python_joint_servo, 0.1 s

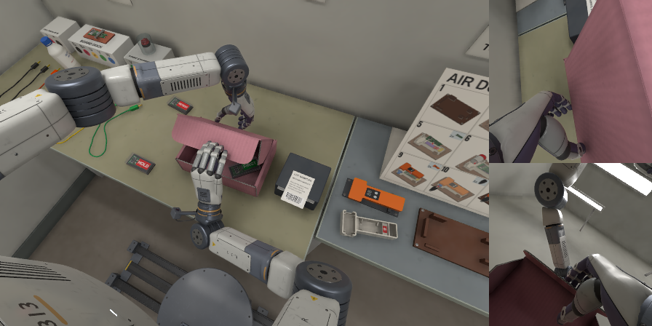R joints 36 15 -102 83 -97 -92 111, 473 48 192, 98 18 5, -8 13 99, 46, tips 8 -2 125, 21 60 126, 3 59 125, -12 56 121, -27 57 109. L joints 69 9 -83 51 68 -78 -17, 620 84 108, -23 54 -81, -44 68 58, 68, tips 15 -5 124, 21 -88 126, 4 -88 125, -13 -89 122, -27 -89 109. Torso joints 866. Base. Camera 229 -204 734, 39 26 -88, 43 -90 -7
right.servo_j([0.636, 0.265, -1.787, 1.444, -1.697, -1.607, 1.939])
right.gripper.move(0.046)
right.move_thumb(0.008, -0.002, 0.125)
right.move_index(0.021, 0.060, 0.126)
right.move_middle(0.003, 0.059, 0.125)
right.move_ring(-0.012, 0.056, 0.121)
right.move_little(-0.027, 0.057, 0.109)
left.servo_j([1.212, 0.153, -1.443, 0.893, 1.180, -1.361, -0.296])
left.gripper.move(0.068)
left.move_thumb(0.015, -0.005, 0.124)
left.move_index(0.021, -0.088, 0.126)
left.move_middle(0.004, -0.088, 0.125)
left.move_ring(-0.013, -0.089, 0.122)
left.move_little(-0.027, -0.089, 0.109)
torso.move(0.866)
base.move(0.000, 0.000, 0.000)

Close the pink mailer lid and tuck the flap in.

right.servo_j([0.608, 0.245, -1.759, 1.443, -1.665, -1.628, 1.988])
right.gripper.move(0.045)
right.move_thumb(0.008, -0.001, 0.125)
right.move_index(0.022, 0.059, 0.125)
right.move_middle(0.004, 0.057, 0.125)
right.move_ring(-0.012, 0.053, 0.121)
left.servo_j([1.210, 0.158, -1.441, 0.905, 1.182, -1.362, -0.293])
left.gripper.move(0.067)
left.move_index(0.023, -0.087, 0.126)
left.move_middle(0.004, -0.087, 0.125)
left.move_little(-0.027, -0.091, 0.109)
